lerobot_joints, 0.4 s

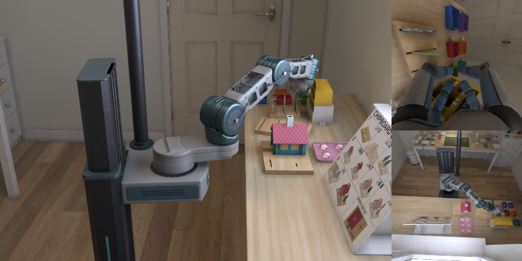R joints -10 -31 61 49 -37 20 31, 606 610 140, 8 81 -58, 75 33 58, 30, tips 0 -24 157, 25 0 158, 0 24 158, -24 0 157. Torso joints 542. Base. Camera 109 -1387 856, 2 91 -42, 100 -3 -2
{"j1.pos": -9.8, "j2.pos": -31.0, "j3.pos": 60.8, "j4.pos": 49.2, "j5.pos": -36.5, "j6.pos": 19.7, "j7.pos": 30.6, "grip.pos": 18, "thumb_x.pos": 0.0, "thumb_y.pos": -24.3, "thumb_z.pos": 157.3, "index_x.pos": 25.1, "index_y.pos": 0.0, "index_z.pos": 157.6, "middle_x.pos": 0.0, "middle_y.pos": 24.2, "middle_z.pos": 157.6, "ring_x.pos": -24.0, "ring_y.pos": 0.0, "ring_z.pos": 157.3, "t1.pos": 542.1, "forward.pos": 0.0, "left.pos": 0.0, "turn_left.pos": 0.0}

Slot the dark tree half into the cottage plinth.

{"j1.pos": -9.5, "j2.pos": -31.3, "j3.pos": 61.2, "j4.pos": 49.7, "j5.pos": -36.3, "j6.pos": 18.9, "j7.pos": 30.0, "grip.pos": 19, "thumb_x.pos": 0.0, "thumb_y.pos": -24.7, "thumb_z.pos": 157.5, "index_x.pos": 25.0, "index_y.pos": 0.0, "index_z.pos": 157.6, "middle_x.pos": 0.0, "middle_y.pos": 24.9, "middle_z.pos": 157.6, "ring_x.pos": -24.7, "ring_y.pos": 0.0, "ring_z.pos": 157.4, "t1.pos": 542.1, "forward.pos": 0.0, "left.pos": 0.0, "turn_left.pos": 0.0}
